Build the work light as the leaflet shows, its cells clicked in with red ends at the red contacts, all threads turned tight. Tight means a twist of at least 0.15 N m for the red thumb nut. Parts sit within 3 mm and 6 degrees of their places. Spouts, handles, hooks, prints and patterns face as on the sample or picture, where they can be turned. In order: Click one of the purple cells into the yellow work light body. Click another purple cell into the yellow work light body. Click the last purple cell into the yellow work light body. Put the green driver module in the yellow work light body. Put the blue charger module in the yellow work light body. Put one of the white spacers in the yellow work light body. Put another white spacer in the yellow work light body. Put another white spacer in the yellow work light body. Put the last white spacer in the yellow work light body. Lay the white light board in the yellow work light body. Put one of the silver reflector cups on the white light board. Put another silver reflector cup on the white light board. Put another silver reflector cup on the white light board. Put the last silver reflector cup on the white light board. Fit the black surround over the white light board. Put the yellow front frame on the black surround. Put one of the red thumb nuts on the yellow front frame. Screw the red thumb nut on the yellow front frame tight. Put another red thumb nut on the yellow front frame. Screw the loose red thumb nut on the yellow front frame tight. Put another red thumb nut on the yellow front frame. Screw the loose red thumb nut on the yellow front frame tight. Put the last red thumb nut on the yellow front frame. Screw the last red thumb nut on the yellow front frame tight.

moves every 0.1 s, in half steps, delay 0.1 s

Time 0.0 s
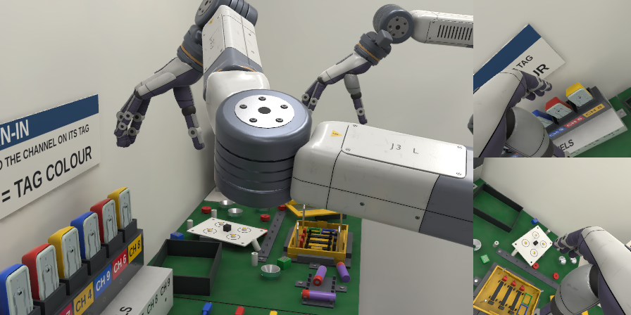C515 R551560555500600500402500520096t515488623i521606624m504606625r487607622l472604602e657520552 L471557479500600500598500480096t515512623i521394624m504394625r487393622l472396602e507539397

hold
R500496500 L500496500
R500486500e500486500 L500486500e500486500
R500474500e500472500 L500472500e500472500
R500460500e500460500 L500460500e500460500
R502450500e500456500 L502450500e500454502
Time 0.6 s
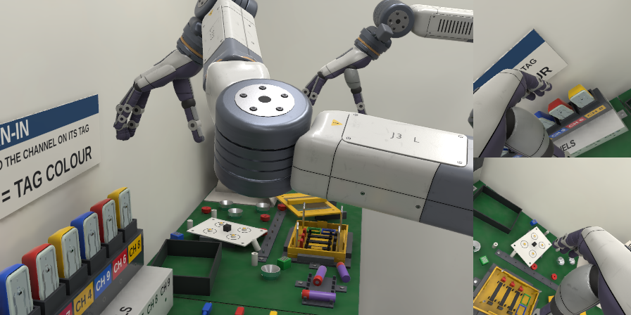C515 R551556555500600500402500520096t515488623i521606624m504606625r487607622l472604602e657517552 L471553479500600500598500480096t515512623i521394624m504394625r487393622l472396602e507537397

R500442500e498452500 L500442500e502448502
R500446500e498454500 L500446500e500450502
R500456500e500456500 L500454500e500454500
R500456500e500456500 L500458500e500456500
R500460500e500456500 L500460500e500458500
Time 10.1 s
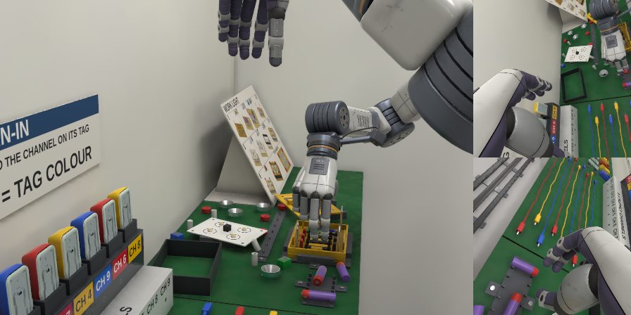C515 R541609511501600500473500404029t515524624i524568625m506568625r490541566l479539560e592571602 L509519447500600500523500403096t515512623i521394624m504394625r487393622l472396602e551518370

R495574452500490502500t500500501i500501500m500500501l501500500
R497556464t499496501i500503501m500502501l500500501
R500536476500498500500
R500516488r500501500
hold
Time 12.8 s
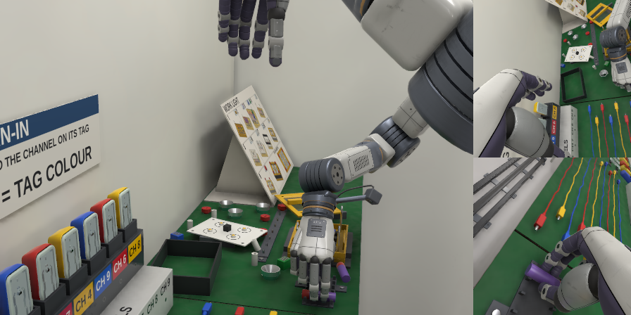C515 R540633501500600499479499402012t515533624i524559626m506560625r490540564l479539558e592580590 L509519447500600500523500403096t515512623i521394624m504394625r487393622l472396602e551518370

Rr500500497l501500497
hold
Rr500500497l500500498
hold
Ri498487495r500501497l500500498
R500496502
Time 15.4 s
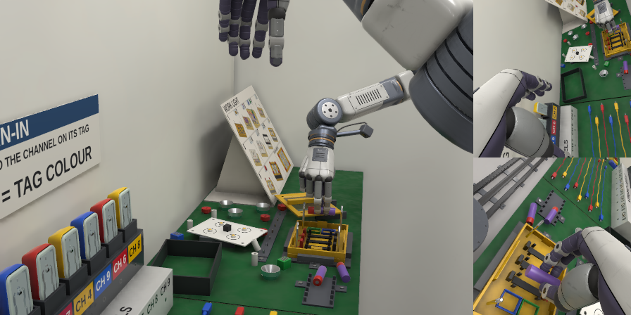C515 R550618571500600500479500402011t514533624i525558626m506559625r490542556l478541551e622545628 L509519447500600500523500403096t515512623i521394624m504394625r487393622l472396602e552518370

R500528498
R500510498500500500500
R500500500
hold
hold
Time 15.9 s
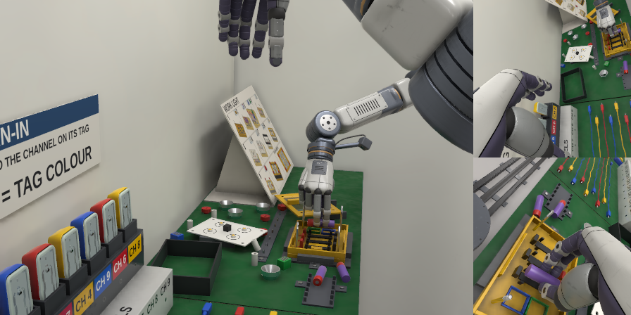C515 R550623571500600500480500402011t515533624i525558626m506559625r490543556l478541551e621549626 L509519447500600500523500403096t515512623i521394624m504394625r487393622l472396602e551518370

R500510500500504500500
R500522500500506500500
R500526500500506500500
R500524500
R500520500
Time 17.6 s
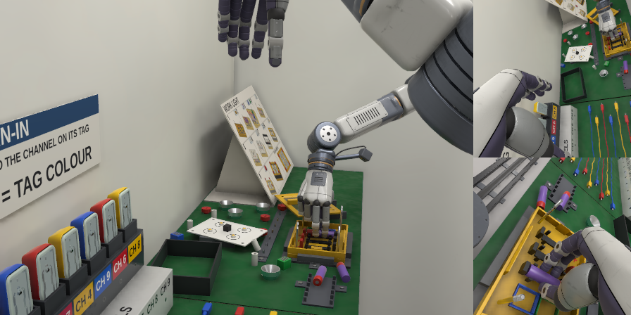C515 R549630571500600500476500403011t515533624i525558625m506559625r490543556l478541551e622552624 L508519447500600500523500403096t515512623i521394624m504394625r487393622l472396602e552518370

hold
hold
hold
Rt503516495i499490497m500494498
Rt501505498i500497499m500498499
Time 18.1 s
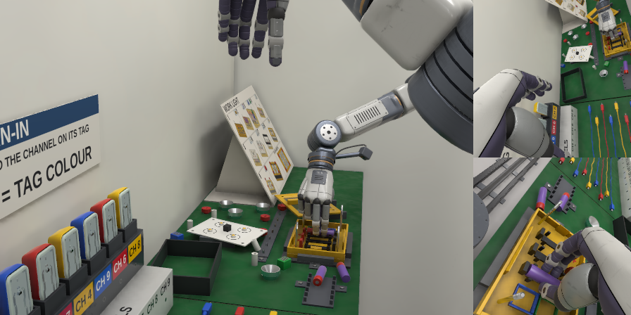C515 R550629571500600500477500403011t515533624i523559626m506559625r490543556l478541551e622552625 L509519447500600500523500403096t515512623i521394624m504394625r487393622l472396602e551518370

Rt500499500i500501500m500501500
Rt500497500i499503500m500503500
Rt500496500i499504500m500504500
hold
Rt500499500i500504500r500499502l500499501
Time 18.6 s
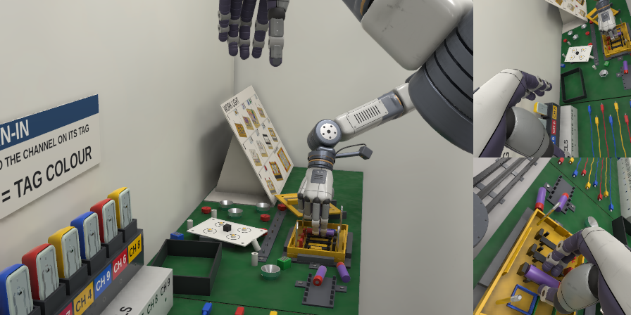C515 R549629571500600500477500403019t515529624i522562626m506563625r490543556l478541551e622552625 L509519447500600500523500403096t515512623i521394624m504394625r487393622l472396602e551518370

Ri501502500m500501500r500500504l500499504
Rm500501500r500499504l500499503
Rr500497504l501499505
Rr500498504l501499504
Rr500498503l501499504
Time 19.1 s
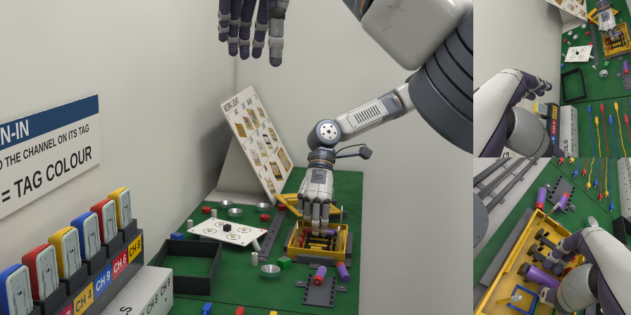C515 R549629571500600500477500403021t515528624i523565626m506565625r490540562l478540556e622552625 L509519447500600500523500403096t515512623i521394624m504394625r487393622l472396602e551518370

Rr500500502
Rr500500502
R500490500t500498500i500503499m500503500
R500470500r500500502
R500444498t500498500
R501420496500504500500
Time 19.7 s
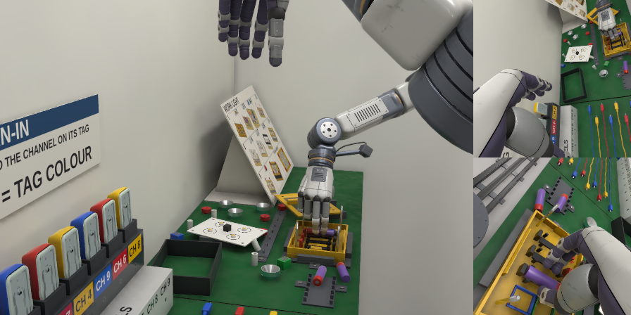C515 R549626571500600500476500403025t515527624i523567625m506567625r490540565l479539559e622551625 L509519447500600500523500403096t515512623i521394624m504394625r487393622l472396602e551518370

R503418483500518500500
R507434462500542500500
R511462441500558498500
R512482424500566500500e521516494
R515494416498568500500e525562473
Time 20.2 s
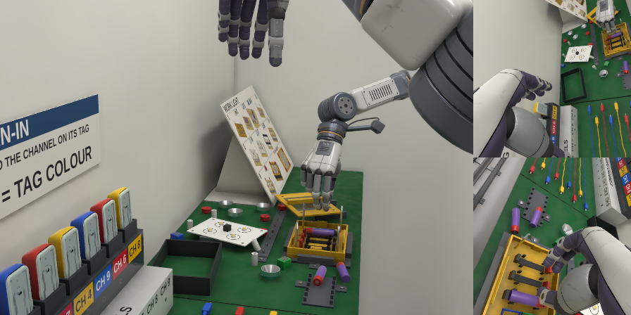C515 R551610564500600501454501411027t515526624i523568625m506568625r490540566l479539559e626542629 L509519447500600500523500403096t515512623i521394624m504394625r487393622l472396602e551518370

R515498414498572500500e528596452
R513500416498574500500e524618432
R511500417500574502500
R510504421500574502500
R509516427500574500500
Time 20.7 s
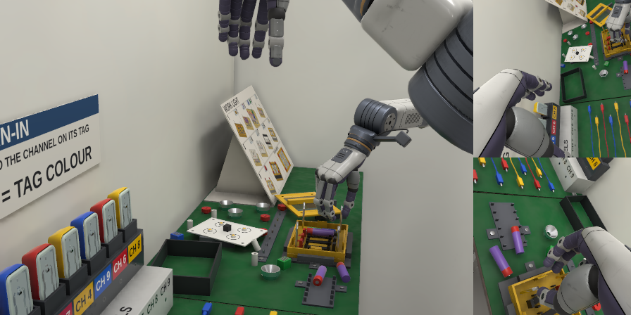C515 R554610543500600500412500453027t515526624i523568625m506568625r490540566l479539559e631565616 L509519447500600500523500403096t515512623i521394624m504394625r487393622l472396602e551518370

R508536444500564500500
R506562464502542500500
R503572485502522500500
R501562496
R500540500
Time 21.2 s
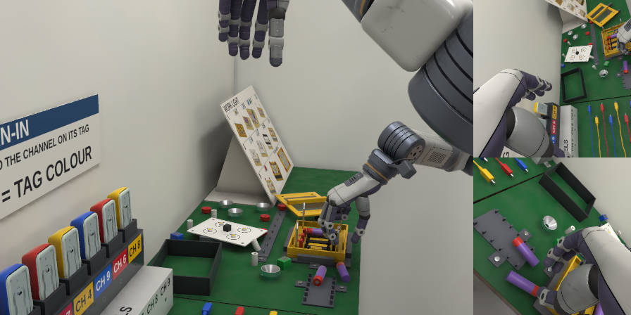C515 R556620531500600500400500496027t515526624i523568625m506568625r490540566l479539559e638586591 L509519446500600500523500403096t515512623i521394624m504394625r487393622l472396602e551518370

hold
hold
hold
R500500500
R500502500
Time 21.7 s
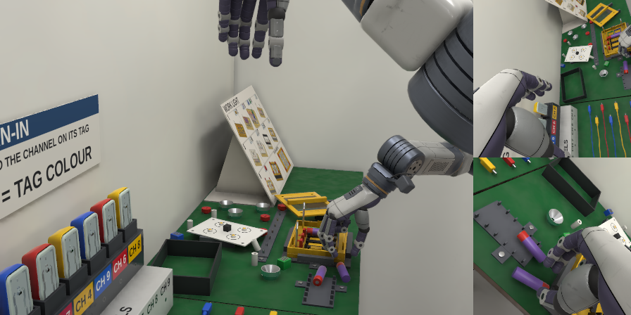C515 R556625531500600500400500497027t515526624i523568625m506568625r490540566l479539559e640586591 L509519447500600500523500403096t515512623i521394624m504394625r487393622l472396602e551518370

R500512500
R500524502
R500534502
R502536502502500500500e502498502
R502532500
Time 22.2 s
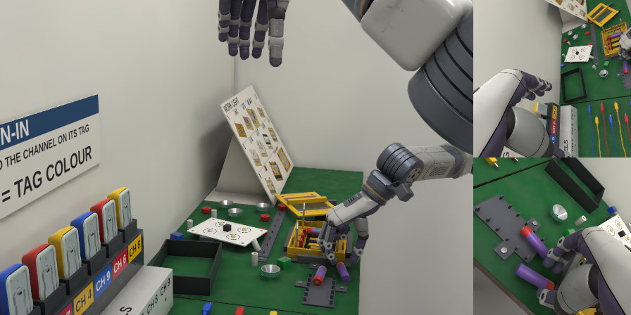C515 R556630531500600500400500497027t515526624i523568625m506568625r490540566l479539559e641586591 L509519447500600500523500403096t515512623i521394624m504394625r487393622l472396602e551518370

R500524500
R500516500
R500506500
hold
hold
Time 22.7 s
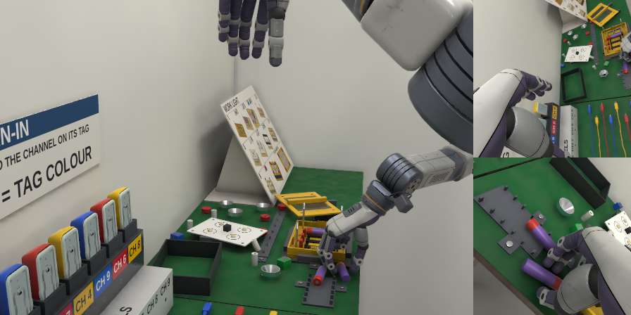C515 R556634531500600500400500497027t515526624i523568625m506568625r490540566l479539559e641586590 L509519447500600500523500403096t515512623i521394624m504394625r487393622l472396602e551518370

Rt500505500i500497500m500495500
hold
Rt500505500i500497500m500495500
Rt500504500i500497500m500495500
Rt500504500i500497500m500495500
Rt500499500i500497501m500499500
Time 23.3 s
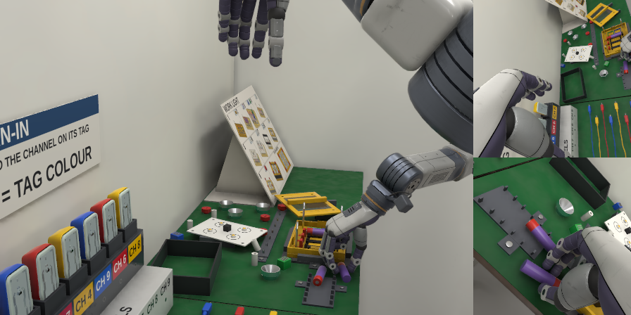C515 R556634531500600500400500497016t515532625i523564625m506561626r490540566l479539559e641586590 L509519447500600500523500403096t515512623i521394624m504394625r487393622l472396602e551518370

Rt500499500i500497501m500501500
Ri500495500m500501499
Ri500493500
Rt501506499i500497499m500497499
Rt502515496i499495498m500493498r500501498l500501498
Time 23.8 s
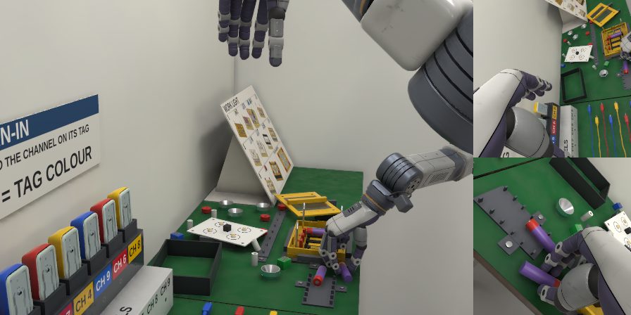C515 R556634531500600500400500497015t515530625i524559626m506562625r490540566l479539559e641586590 L509519447500600500523500403096t515512623i521394624m504394625r487393622l472396602e551518370

Rt502523492i498492496m499490496r500500497l501500497
Rt502523492i498490496m499491496r500500497l501500497
Ri498489496m499490496r500500497l501501498
Rr500500497l501500498
Rr500500497l500500498
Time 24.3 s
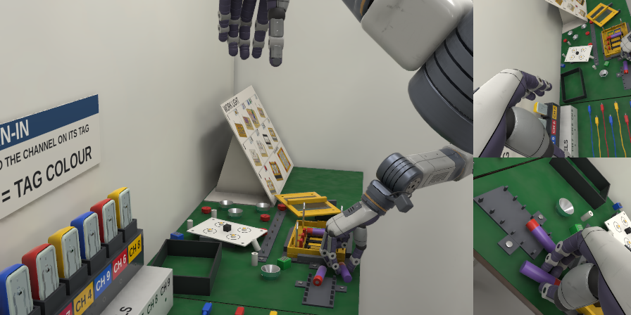C515 R556634531500600500400500497011t515533624i523559626m506559625r490540562l479540556e641586590 L509519447500600500523500403096t515512623i521394624m504394625r487393622l472396602e551518370

Rr500500497l500500498
R500500500
R500482500r500501497l500501498
R500460500
R498428500
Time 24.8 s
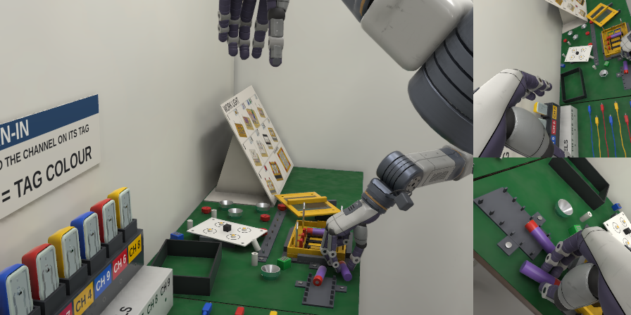C515 R556632531500600501400500497011t515533624i523559626m506559625r490540558l479540553e641586590 L509519447500600500523500403096t515512623i521394624m504394625r487393622l472396602e551518370

R498406500500498500500r500501499l500501499
R496400509500484500500
R493410520500464500500
R488440537500444500500r499501499e454428604
R485468550500430498500
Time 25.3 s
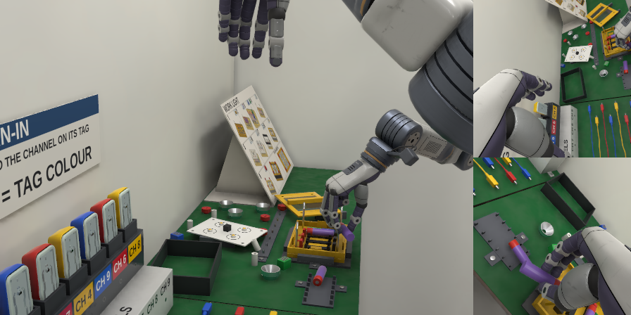C515 R555611534500600501402500481011t515533624i523559626m506559625r490541557l478542551e635583596 L509519446500600500523500403096t515512623i521394624m504394625r487393622l472396602e551518370

R479490565500424498500
R477498573498424498500
R474502578498426500500
R472504578498428500500
R473510576498426500500
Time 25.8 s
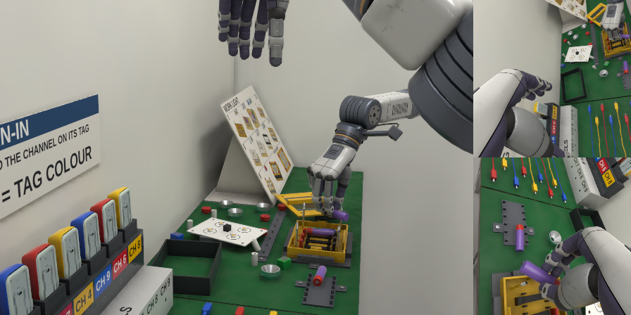C515 R550609550500600501433501426011t515533624i523559626m506559625r490542556l478542551e626556622 L509519447500600500523500403096t515512623i521394624m504394625r487393622l472396602e551518370

R476518566498428498500
R482540546498440498500
R489564528498456500500
R497566515498476500500
R501550506
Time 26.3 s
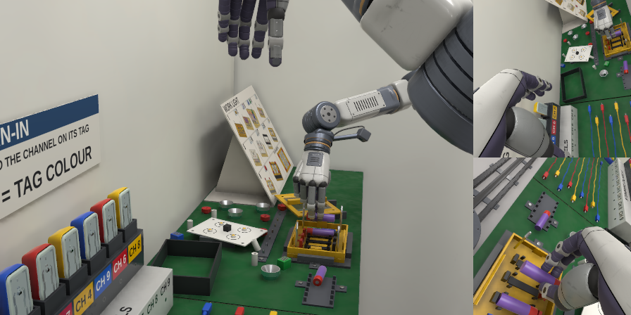C515 R546618563500600500477500403011t515533624i523559626m506559625r490542556l478542551e619552624 L509519447500600500523500403096t515512623i521394624m504394625r487393622l472396602e551518370

R502528500
hold
R500502500
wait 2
R498510500
R498522502
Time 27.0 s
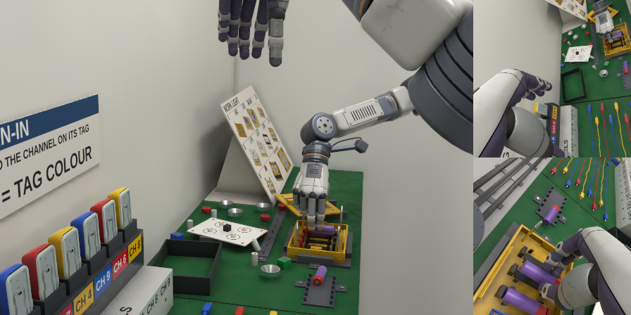C515 R546623563500600499479499402011t515533624i523559626m506559625r490542556l478542551e618555623 L509519447500600500523500403096t515512623i521394624m504394625r487393622l472396602e551518370

R500526500
R500524502
R500520500
R500518500
R500522500
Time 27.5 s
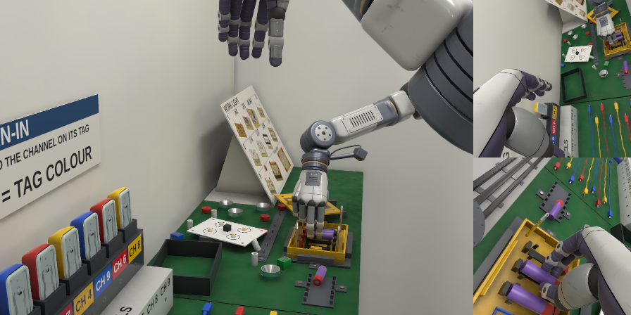C515 R546628563500600499479499402011t515533624i523559626m506559625r490542556l478542551e618557621 L509519447500600500523500403096t515512623i521394624m504394625r487393622l472396602e551518370

R500522500
R500520502
hold
hold
R498510502
R498504502
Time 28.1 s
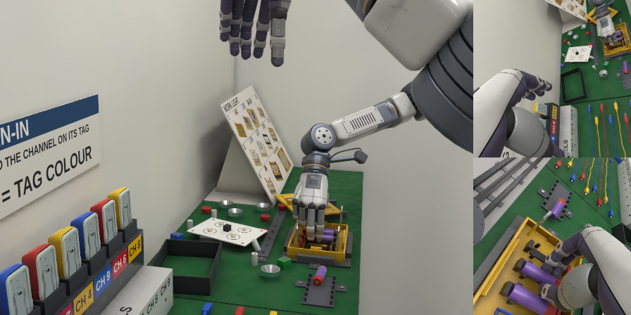C515 R546629563500600499479499402011t514532624i523559625m506558624r490542556l478542551e618558621 L509519446500600500523500403096t515512623i521394624m504394625r487393622l472396602e552518370

R498500502
R498496502
hold
R500496500
hold
hold
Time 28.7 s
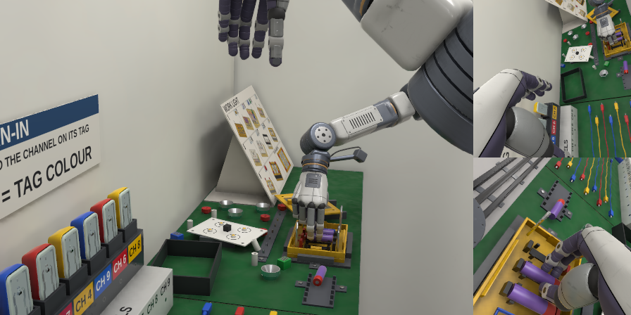C515 R546629563500600499479500402011t514533624i523559625m506559625r490542556l478542551e618558621 L509519447500600500523500403096t515512623i521394624m504394625r487393622l472396602e551518370

Rt502516495i499492497m500492497r500501499
Rt501506499i500497499m500497499r500501500
R500498500t500499500i500501500m500501500r500499500
Rt500497500i500503500m500503500r500499500
Rt500496500i500505500m500505500
hold
Rt500498500i500503500r500500503l500499502
Rr500499504l500499504
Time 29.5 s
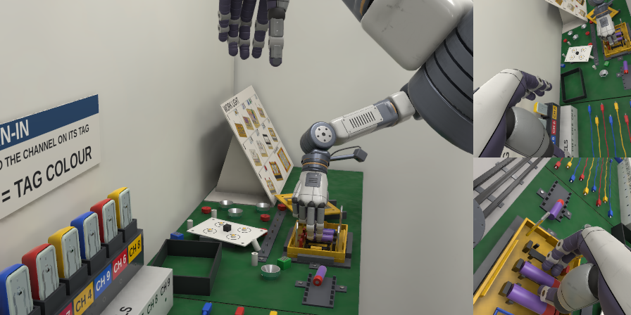C515 R546629563500600499479499402020t515529625i523563626m506564625r490541556l478542551e618558621 L509519447500600500523500403096t515512623i521394624m504394625r487393622l472396602e551518370

Ri500501500r500499504
Rl501499502
Rr500500502
Rt501499500r500500501
Rt501499499
hold
R500488500t500496500i500503500m500503500r500500502l500500502
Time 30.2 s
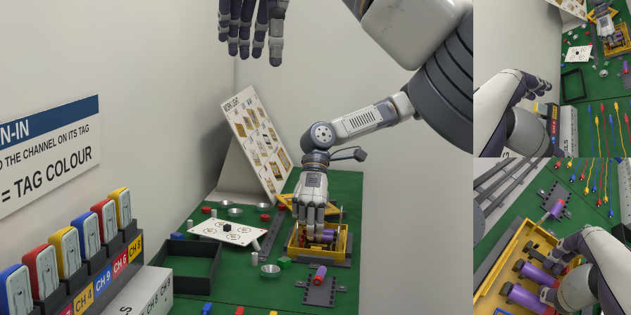C515 R546629563500600499479500402021t515529624i523565626m506564625r490540562l479540555e618558621 L509519447500600500523500403096t515512623i521394624m504394625r487393622l472396602e551518370

R500466500t500497501l500499502
R498436498500494500500i500502500r500500502l501499502
R499414492500486500500r500500502l500500502
R499420482500470500500t500501500r500500502l500500502
R498450466500446500500r500500502
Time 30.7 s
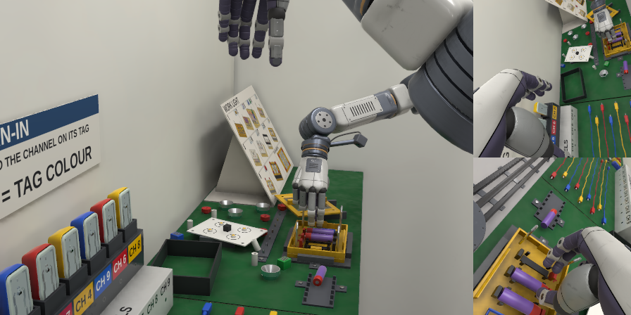C515 R546618563500600500483500402027t515525625i523568626m506567625r490540564l479539558e617554623 L509519447500600500523500403096t515512623i521394624m504394625r487393622l472396602e551518370

R497486452500428500500
R495512440500420500500
R496524434502420500500
R497526431502420500500
R497526429500420500500
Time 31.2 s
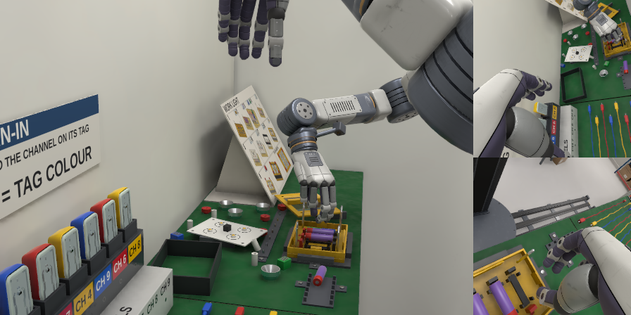C515 R545614551500600500540500408026t515526625i523568626m506567625r490540566l478539559e600561615 L509519447500600500523500403096t515512623i521394624m504394625r487393622l472396602e551518370

R497528429500418500500
R497528429500422500500
R496530425500424500500
R497528431500440500500
R498522443500464500500
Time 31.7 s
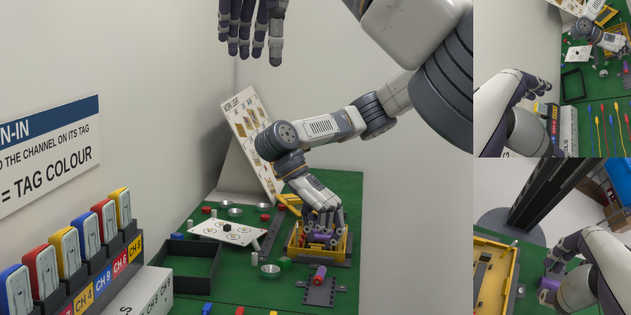C515 R544621533500600500589500455026t515526625i523568626m506567625r490540566l478539559e578567596 L509519447500600500523500403096t515512623i521394624m504394625r487393622l472396602e551518370

R499514464500486502500
R499506484
R500502498500500500500
hold
hold
